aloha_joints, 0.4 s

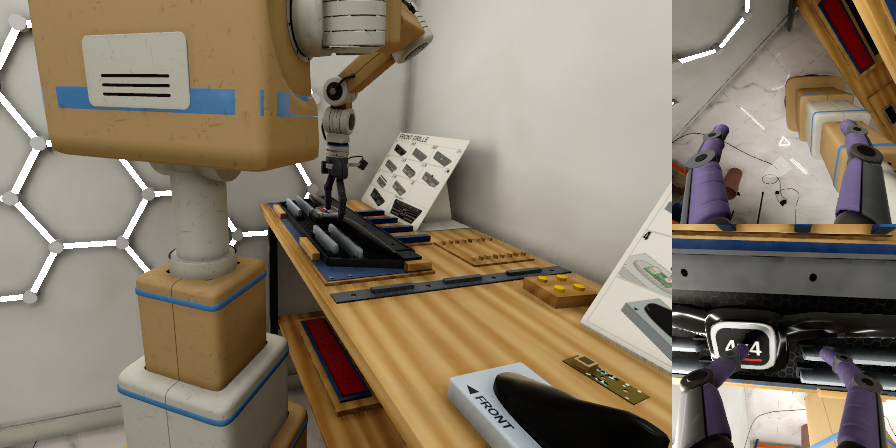R joints 99 9 -127 97 -51 2 -42, 376 -132 75, 5 4 -100, -77 -63 -6, 84, tips 0 -50 146, 0 50 147. L joints 112 40 -115 141 -70 2 -81, 254 257 171, 0 0 -100, 0 -100 0, 126, tips 0 75 146, 0 -74 147. Torso joints 611. Base. Camera -586 -478 328, 91 32 -27, 34 -94 3
[1.956, 0.690, -2.013, 2.469, -1.226, 0.036, -1.421, 1.00, 0.000, 0.075, 0.146, 0.000, -0.074, 0.147, 1.735, 0.155, -2.212, 1.693, -0.896, 0.041, -0.740, 0.66, 0.000, -0.050, 0.146, 0.000, 0.050, 0.147, 0.611, 0.000, 0.000, 0.000]

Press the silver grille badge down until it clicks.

[1.961, 0.688, -2.009, 2.486, -1.227, 0.035, -1.402, 1.00, 0.000, 0.075, 0.146, 0.000, -0.074, 0.147, 1.789, 0.283, -2.228, 1.854, -0.940, 0.039, -0.744, 0.42, 0.000, -0.037, 0.147, 0.000, 0.030, 0.147, 0.611, 0.000, 0.000, 0.000]
